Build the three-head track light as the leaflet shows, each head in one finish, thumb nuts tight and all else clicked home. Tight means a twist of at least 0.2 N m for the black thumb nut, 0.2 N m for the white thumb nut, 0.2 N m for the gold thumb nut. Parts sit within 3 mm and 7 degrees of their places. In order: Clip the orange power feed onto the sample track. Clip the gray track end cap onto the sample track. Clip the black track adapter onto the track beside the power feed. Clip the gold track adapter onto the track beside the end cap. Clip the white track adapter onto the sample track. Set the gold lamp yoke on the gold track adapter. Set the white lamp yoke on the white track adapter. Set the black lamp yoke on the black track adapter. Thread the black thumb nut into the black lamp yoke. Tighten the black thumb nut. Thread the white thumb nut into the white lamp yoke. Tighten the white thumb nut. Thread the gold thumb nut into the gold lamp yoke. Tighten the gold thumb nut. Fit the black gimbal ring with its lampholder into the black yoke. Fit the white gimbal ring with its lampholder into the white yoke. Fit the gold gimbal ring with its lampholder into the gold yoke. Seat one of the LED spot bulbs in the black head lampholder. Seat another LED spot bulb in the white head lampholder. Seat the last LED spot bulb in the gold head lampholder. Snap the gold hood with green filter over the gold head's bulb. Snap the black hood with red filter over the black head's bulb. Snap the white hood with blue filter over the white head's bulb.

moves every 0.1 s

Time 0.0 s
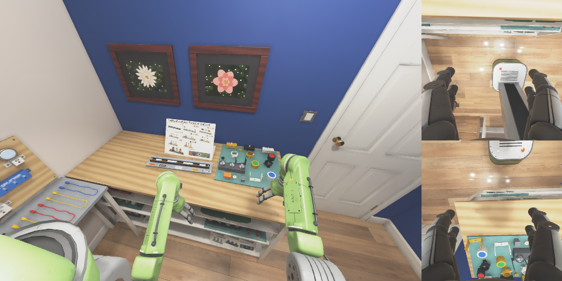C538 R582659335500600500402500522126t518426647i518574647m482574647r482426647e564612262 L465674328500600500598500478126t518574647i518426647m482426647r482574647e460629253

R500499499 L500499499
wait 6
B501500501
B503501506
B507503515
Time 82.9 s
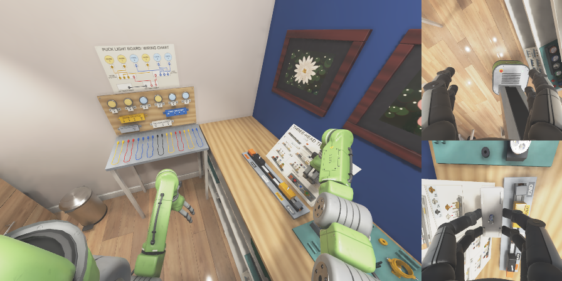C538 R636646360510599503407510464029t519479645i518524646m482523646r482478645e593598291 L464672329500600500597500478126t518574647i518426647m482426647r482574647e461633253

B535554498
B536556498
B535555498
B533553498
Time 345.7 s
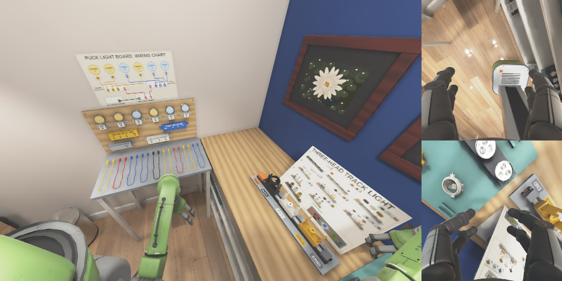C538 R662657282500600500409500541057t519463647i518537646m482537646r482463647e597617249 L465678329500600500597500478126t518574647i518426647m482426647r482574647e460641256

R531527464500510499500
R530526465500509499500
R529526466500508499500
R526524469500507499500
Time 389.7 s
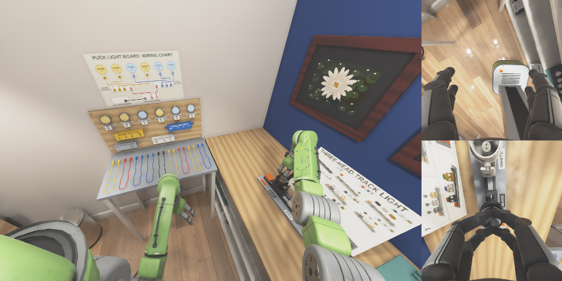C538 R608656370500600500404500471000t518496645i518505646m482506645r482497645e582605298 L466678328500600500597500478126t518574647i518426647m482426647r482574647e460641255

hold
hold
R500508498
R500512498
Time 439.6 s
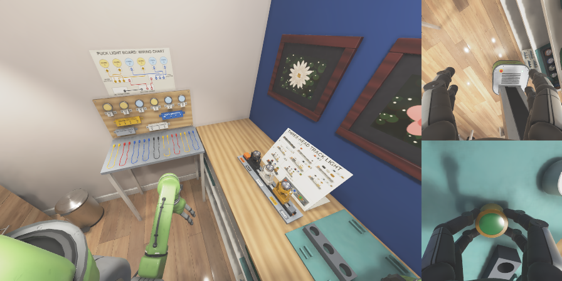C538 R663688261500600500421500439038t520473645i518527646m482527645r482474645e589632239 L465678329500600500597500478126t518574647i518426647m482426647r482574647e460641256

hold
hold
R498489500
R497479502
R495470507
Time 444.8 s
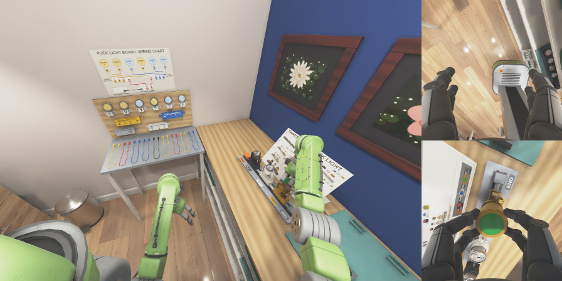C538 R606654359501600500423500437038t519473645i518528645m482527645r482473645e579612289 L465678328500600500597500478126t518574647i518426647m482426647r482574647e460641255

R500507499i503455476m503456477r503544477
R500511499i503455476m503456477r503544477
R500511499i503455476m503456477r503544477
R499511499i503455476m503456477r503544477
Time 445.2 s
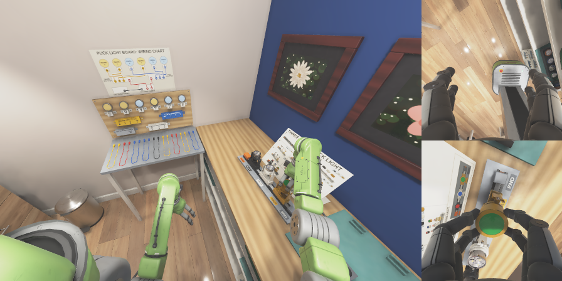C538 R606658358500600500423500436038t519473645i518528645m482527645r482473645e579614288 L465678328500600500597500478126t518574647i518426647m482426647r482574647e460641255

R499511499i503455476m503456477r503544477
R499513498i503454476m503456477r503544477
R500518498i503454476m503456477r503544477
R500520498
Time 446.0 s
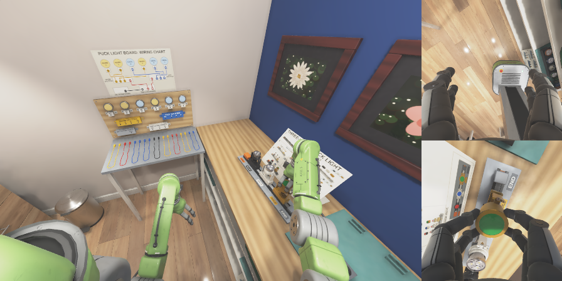C538 R606660360501600501423501437038t519473645i518528645m482527645r482474645e580615290 L466678329500600500597500478126t518574647i518426647m482426647r482574647e461641257

R500499499
R500497498
hold
hold
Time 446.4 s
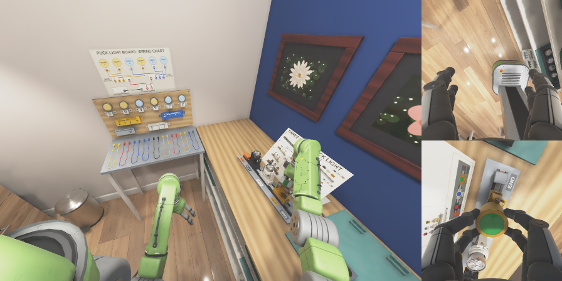C538 R606659358500600500423500437038t519474645i518528645m482527645r482474645e579614288 L465678328500600500597500478126t518574647i518426647m482426647r482574647e460641255

R500499499t499525491i500464485m500465485r500535485
R500500499t500509498i500487497m500487497r500513497
Rt500499500i500500501m500500501r500500501
Rt499499500i500501500m500501500r500499500
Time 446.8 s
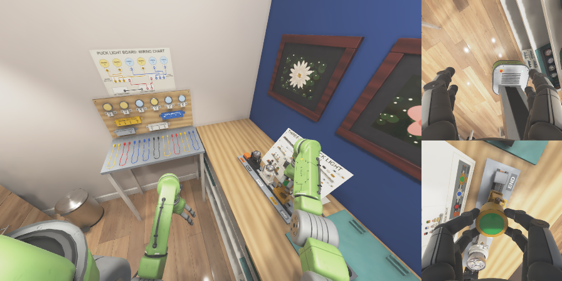C538 R606659359501600500423501436042t520472646i518530646m482529646r482472646e579614288 L466678328500600500597500478126t518574647i518426647m482426647r482574647e460641255

Rt499499500i500501500m500501500r500499500
R500499498t500498499i500501499m500501499r500499499
R500489498t500494500i500504500m500505500r500494500
R501478497t499492500i500506500m500507500r500492500
R504472492t499495501m500507500r500493500
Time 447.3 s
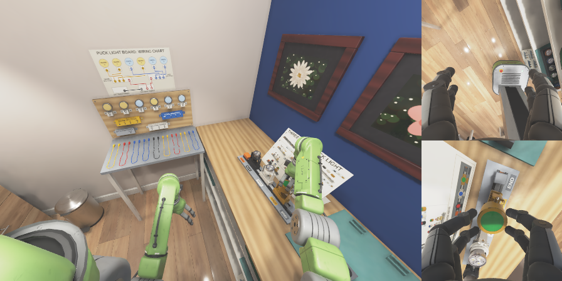C538 R606655358501600500423501436052t519466646i518534646m482534646r482466646e579612288 L465678328500600500597500478126t518574647i518426647m482426647r482574647e460641255

R509475485m500503501r500497501
R519483474500501500500
R528492463
R533500457i500500501
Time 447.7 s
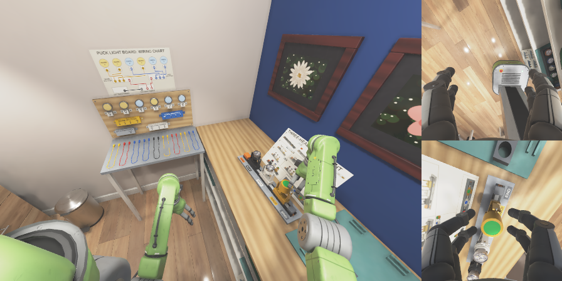C538 R614648348501600501422501437057t519464646i518537646m482537647r482463647e582611282 L466678328500600500597500478126t518574647i518426647m482426647r482574647e460641255

R534503455
R534507455
R534510455
R534512455
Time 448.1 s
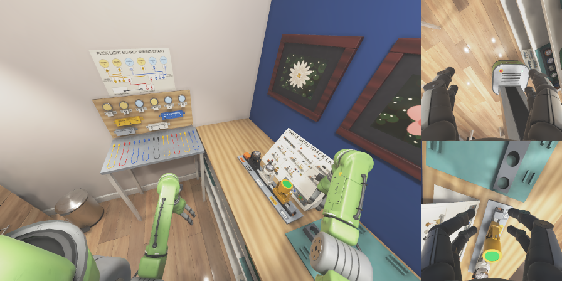C538 R628651330501600501422501437057t519464646i518537647m482537647r482463647e585614270 L465678328500600500597500478126t518574647i518426647m482426647r482574647e460641256

R534512455
R534512455499501500500
R533512455
R533512456
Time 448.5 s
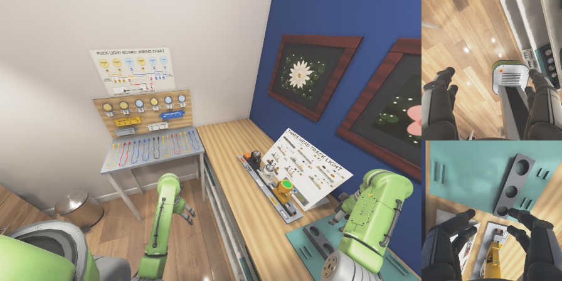C538 R642656311500600501422500438057t519464646i518537647m482537647r482463647e589617260 L465678328500600500597500478126t518574647i518426647m482426647r482574647e460641256

R533511456
R533511456
R533512456
R533511456
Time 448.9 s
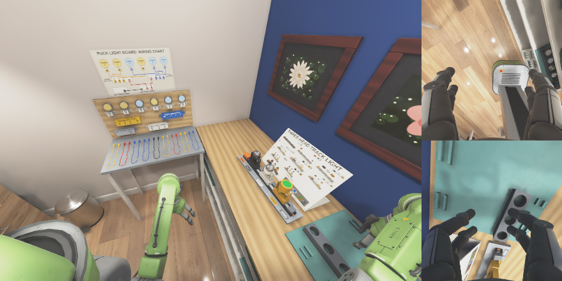C538 R657661293500600500422500438057t519464646i518537647m482537647r482463647e594620253 L465678329500600500597500478126t518574647i518426647m482426647r482574647e460641256

R533511455500501500500
R533511456
R533511456
R532511456
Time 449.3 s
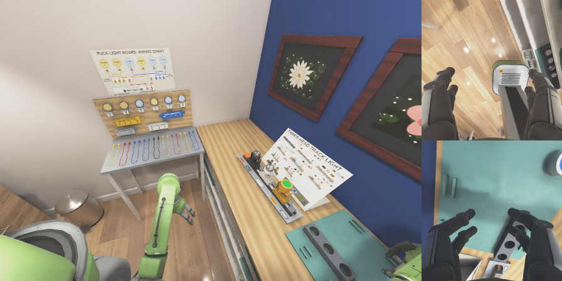C538 R671666275499600501421499438057t519464646i518537647m482537647r482463647e601620247 L465678329500600500597500478126t518574647i518426647m482426647r482574647e460641256

R533511455499501499500
R533511456
R532511457
R532510457
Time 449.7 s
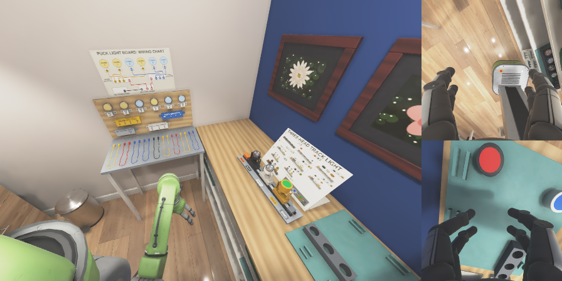C538 R685672256499600500421499439057t519464646i518537647m482537647r482463647e611618240 L465678329500600500597500478126t518574647i518426647m482426647r482574647e460641256

R531510458
R527509464
R522509470
R516508478
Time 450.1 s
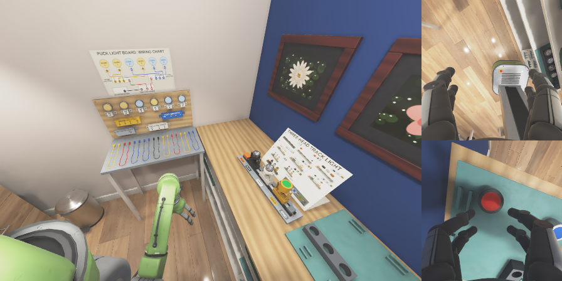C538 R697676241498600500421499439057t519464646i518537647m482537647r482463647e621613234 L465678329500600500597500478126t518574647i518426647m482426647r482574647e460641256

R511506485
R505503492
hold
hold
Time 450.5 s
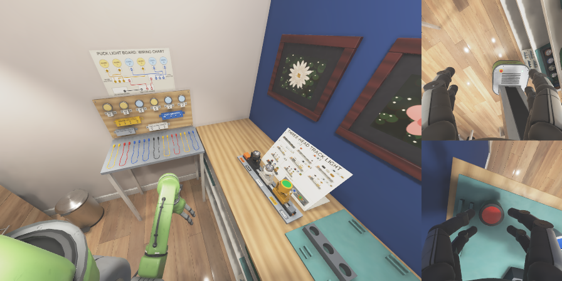C538 R700678237499600500421499439057t519464646i518537647m482537647r482463647e623611233 L465678329500600500597500478126t518574647i518426647m482426647r482574647e460641256

hold
hold
hold
R498499500
hold
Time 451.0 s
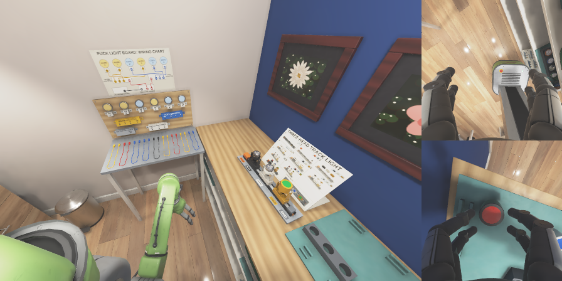C538 R700678237500600500421499439057t519464646i518537647m482537647r482463647e623612233 L465678329500600500597500478126t518574647i518426647m482426647r482574647e460641256

hold
hold
R499504500501501499500
R499511500
R498518499
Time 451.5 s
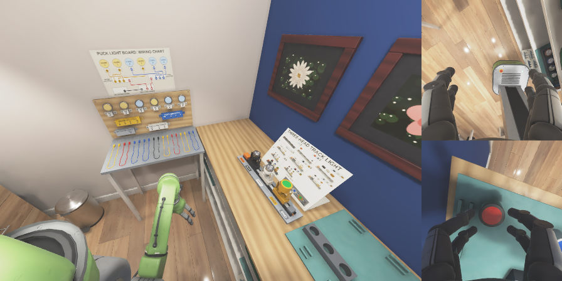C538 R700681237500600500420500440057t519464646i518537647m482537647r482463647e623613233 L465678329500600500597500478126t518574647i518426647m482426647r482574647e460641256

R499520499
R499516500
R499509500
hold
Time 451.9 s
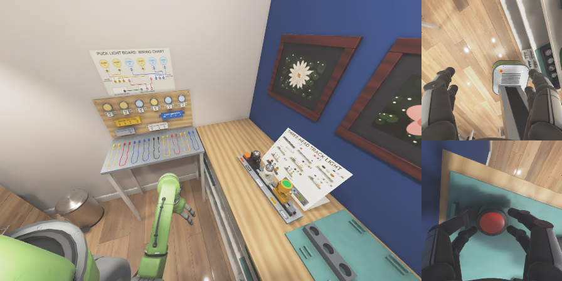C538 R700688237500600500420500440057t519464646i518537647m482537647r482463647e623614233 L465678329500600500597500478126t518574647i518426647m482426647r482574647e459641256

R498500499
hold
hold
Rt500502501i500497500m500497500r500503500
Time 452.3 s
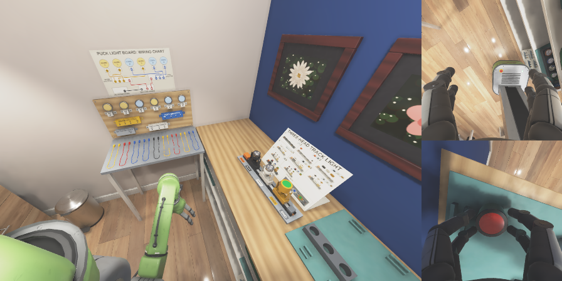C538 R700688237500600501420501440057t519464646i518537647m482537647r482463647e623614233 L465678329500600500597500478126t518574647i518426647m482426647r482574647e460641256

Rt500505501i500495500m500495500r500505500
Rt500505500i500495500m500495500r500506500
Rt500506500i500495500m500495500r500506500
Rt500506500i500494500m500495500r500506500
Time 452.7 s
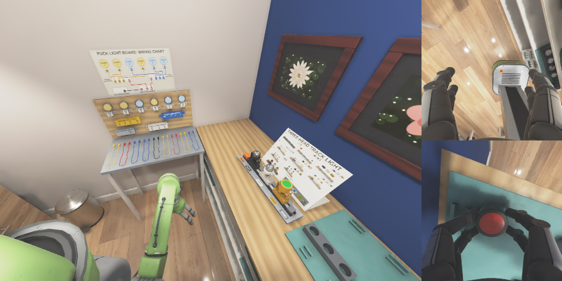C538 R700688237500600501420501440046t519470647i518531647m482531647r482470647e623614233 L465678329500600500597500478126t518574647i518426647m482426647r482574647e460641256

Rt500505500i500494500m500494500r500506500
Rt500502499i500498499m500499499r500502499
Rt500514496i500480494m500481495r500520494
Rt500527489i500462483m500463484r500537483
Rt500536483i500451473m500452474r500548473
Ri500452474r500546474
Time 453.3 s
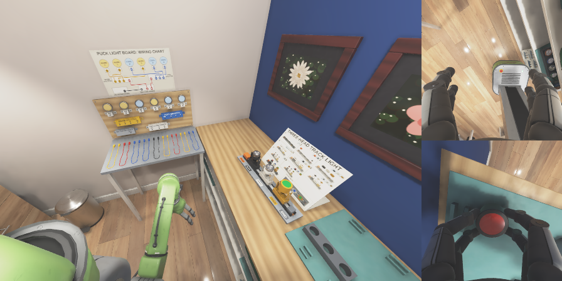C538 R700688237500600501420501440039t520474646i518529646m482528646r482474646e623614233 L465678329500600500597500478126t518574647i518426647m482426647r482574647e460641256

Rt499533484m500454475
Rt498533485
Rr500545476
hold
R499497500
R498488500
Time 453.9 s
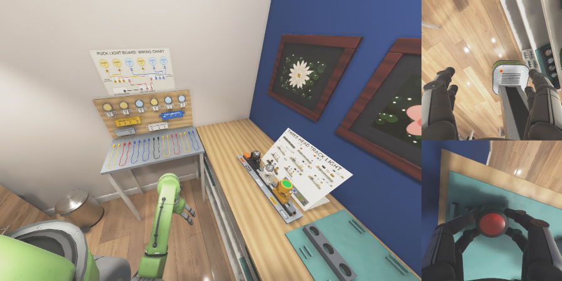C538 R700688237500600501420501440039t519474646i518529646m482528646r482474646e623614233 L465678329500600500597500478126t518574647i518426647m482426647r482574647e460641256

R497479502
R492475508
R487475516
R478478528
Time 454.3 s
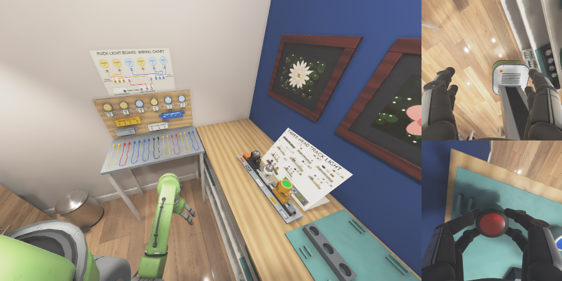C538 R697679241501600501420501440039t519474646i518529646m482528646r482474646e620615234 L465678329500600500597501478126t518574647i518426647m482426647r482574647e460641256

R472482538
R468485544
R467485545
R467485545
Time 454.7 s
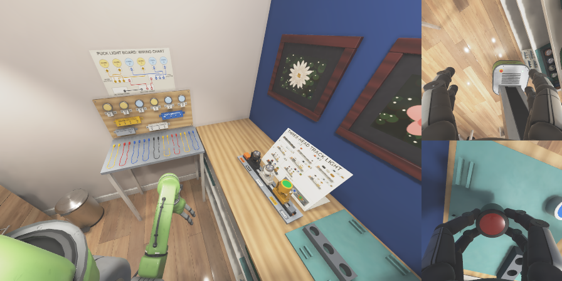C538 R685672258501600500420501440039t519474646i518529646m482528646r482474646e610620241 L465678329499600500597501478126t518574647i518426647m482426647r482574647e460641256

R468486545
R468486545500499501500
R467486545
R467485545
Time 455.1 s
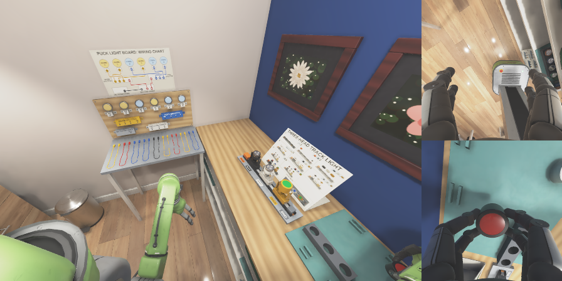C538 R672666277501600500421501439039t519474646i518529646m482528646r482474646e602620248 L465678329499600500597501478126t518574647i518426647m482426647r482574647e460641256

R467485545
R467485545
R467486545
R468485545
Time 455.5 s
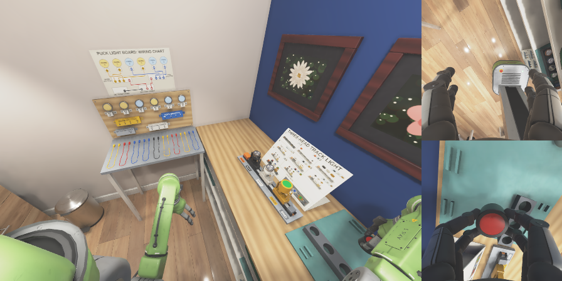C538 R659660297501600500421501439039t519474646i518529646m482528646r482474646e597619256 L465678329499600500597501478126t518574647i518426647m482426647r482574647e460641256

R468485544
R468485544
R468485544
R468485544
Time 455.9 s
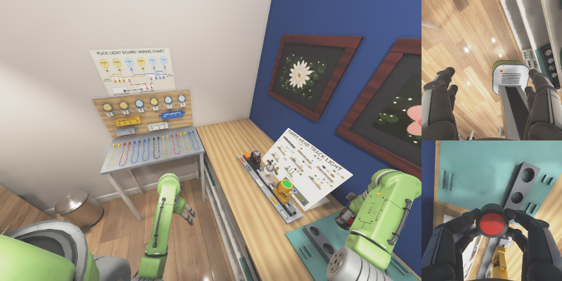C538 R646654316501600500421501439039t519474646i518529646m482528646r482474646e593615265 L465678329500600500597501478126t518574647i518426647m482426647r482574647e460641256

R468485544
R468485544500499500500
R467484544
R468485544
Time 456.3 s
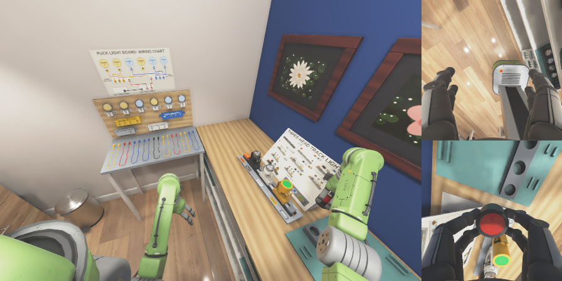C538 R633648335501600499421500438039t519474646i518529646m482528646r482474646e590610276 L465678328500600500597500478126t518574647i518426647m482426647r482574647e460641255

R468486544
R468489544
R467492544
R467496544
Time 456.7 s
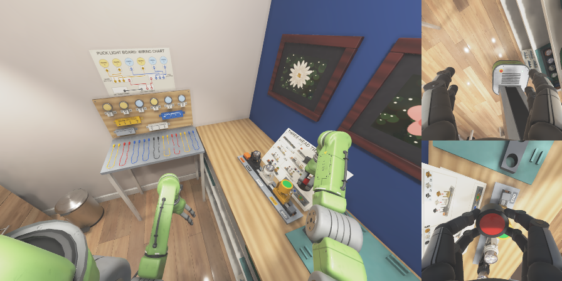C538 R620644354501600499421500439039t519474646i518529646m482528646r482474646e586604288 L465678328500600500597500478126t518574647i518426647m482426647r482574647e460641255

R469498543
R473499538
R477500531
R483502522
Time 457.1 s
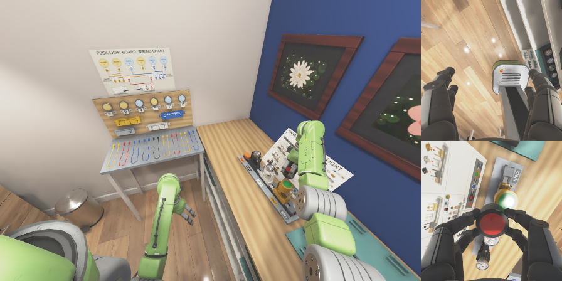C538 R608644370501600498421500438039t519474646i518529646m482528646r482474646e582597300 L466678328500600500597500478126t518574647i518426647m482426647r482574647e460641255

R488503515
R494502507
hold
hold
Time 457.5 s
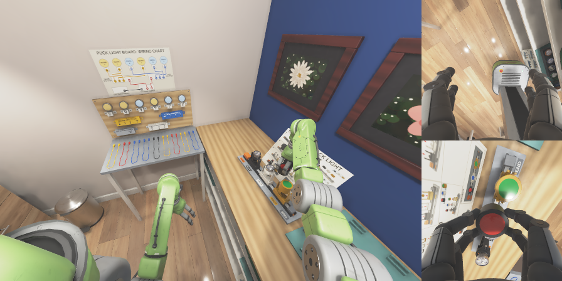C538 R605645375501600499421500439039t519474646i518529646m482528646r482474646e581595302 L465678328500600500597500478126t518574647i518426647m482426647r482574647e460641255

Ri501452474m501454475r501545476
Ri501452474m501454475r501545476
Ri501452474m501454475r501545476
R500499498i501452475m501454475r501545476
Ri501452474m501454475r501545476
Ri501452474m501454475r501545476
R500499498i501452474m501454475r501545476
Ri501452474m501454475r501545476
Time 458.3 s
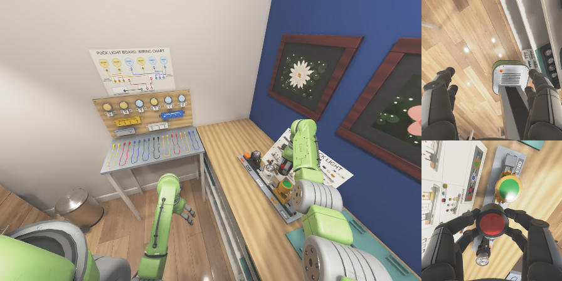C538 R605645375501600500421501438039t519474646i518529646m482528646r482474646e581596302 L465678328500600500597500478126t518574647i518426647m482426647r482574647e460641255

Ri501452474m501454475r502545476
Ri502452474m502454475r502545476 B503502500
Ri502452474m502454475r502545476 B510508500
Ri502452474m502454475r502545476 B521517500
